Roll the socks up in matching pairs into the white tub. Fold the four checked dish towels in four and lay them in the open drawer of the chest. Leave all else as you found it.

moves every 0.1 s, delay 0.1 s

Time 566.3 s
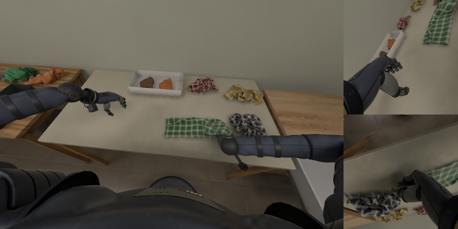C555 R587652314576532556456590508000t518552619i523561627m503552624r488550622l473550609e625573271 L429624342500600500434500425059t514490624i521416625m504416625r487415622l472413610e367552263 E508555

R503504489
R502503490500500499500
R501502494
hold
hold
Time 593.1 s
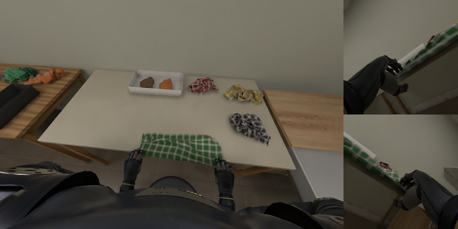C555 R563669281508562578506422562045t515518624i521578626m504578625r487577622l473578609e618607235 L458669293508561579493579439040t515478624i521424625m504423625r487426622l472424609e393610260 E508555

R500497500t500504500i500496500m500496500r500496500 L500498500t499501501i500503500m500503500r500501500l500501500
R500497500i500495500m500495500l500498500 L500497500i500504500m500505500r500501500l500501500
R500497501t500499501i500496500m500496500r500497500l500497500 Lt499503501i500503501m500504501r500502500l500502500
R500498501t500503500i500498500m500499500r500496500l500496500 L500498501t500498500i500501500m500500501r500503500l500503500
R500498500t501515497i500493499m500497499r500496500l500496500 L500498501t501485497i500506499m500502499r500504500l500504500
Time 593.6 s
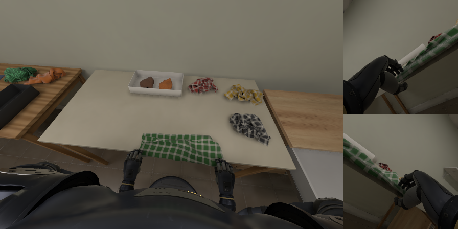C555 R563668281508561579506421561034t515523624i521572625m504572625r488571622l473573609e618607235 L458668293508561578493579439034t515477624i521429626m504428625r487429622l472427609e392610260 E508555

R500497500t500502500i500497500m500496500r500497500l500497500 L500497500t500497500i500504500m500505500r500503500l500503500
R500497500t500502500i500496500r500496500l500495500 L500497500t500498501r500505500l500505500
R500498501t499499502i500497501m500496501r500496500 L500498500t500502501i500503500m500505500l500505500
R500498501m500496501r500495500l500495500 L500498501t500498501i500505500m500505500r500506500l500506500
R500497501t500503500i500495500m500495500r500495500l500495500 L500497501t500496500i500505500m500505500r500505500l501505500
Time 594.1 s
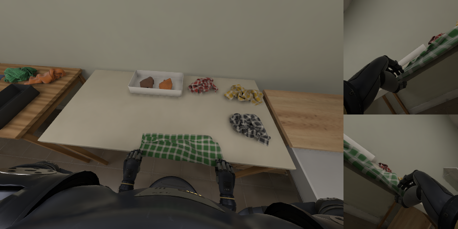C555 R563667282508561579506421561023t515529624i521566626m504567625r488565622l473567609e619606235 L458667294508561578493579439022t515471624i521434625m504434625r487435622l472433610e391609260 E508555

Rt500505500i500494500m500494500r500495500 L500497501t500496500i500504500m500505500r500506500l501506500
R500498501t500505500i500494500m500494500r500495500l500495500 L500498501t500495500i500505500m500505500r500505500
R500497501i500494500m500495500r500494500l500496500 L500498501t500495500i500505500m500505500r500506500l500506500
R500497501t500505500i500494500m500494500r500494500l500496500 L500498501t500495500i500505500m500506500r500506500l500506500
Rt500505500i500494500m500494500r500494500l500495500 L500498501t500494500i500506500m500506500r500506500l500506500
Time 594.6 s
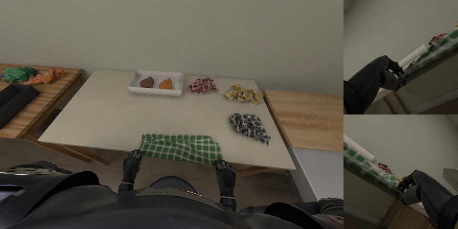C555 R563665282508561579506421561009t515535625i521558626m504559626r488557622l473560609e620606235 L458665294508561578493579439010t515465625i521441626m504441626r487444622l473442610e390608260 E508555

Rt500505500i500494500m500494500r500494500 Lt500494500i500506500m500506500r500506500l500506500
Rt500505500i500493499m500494500r500494500l500495500 Lt500493499i500507499m500506499r500506499l500506500
Rt500506499i500492498m500494499r500494500l500495500 Lt500491499i500509498m500507499
Rt500508499m500493499l500495500 Lt500492498i499507498m500503498
Rt501515495i499491496m500495497l500495500 Lt502476491i498515495m501508496r500501500
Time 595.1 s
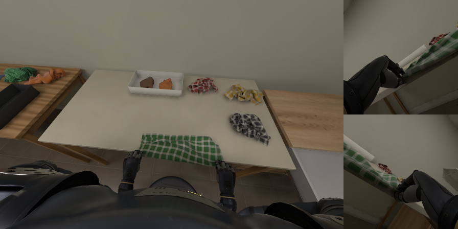C555 R563665282508561579506421561000t515538626i522553626m504552626r487548622l472553609e620605235 L458665294508561579493579439005t515464626i522443627m503446627r487452621l472450610e390608261 E508555

Rt503530487i497483493m501492495 Lt504462481i497523490m501512494
Rt506543476i496475488m501488492 Lt506456475i497528487m501515493
Rt506543475i497473487
Ri497473487m502487493
Rt507540476
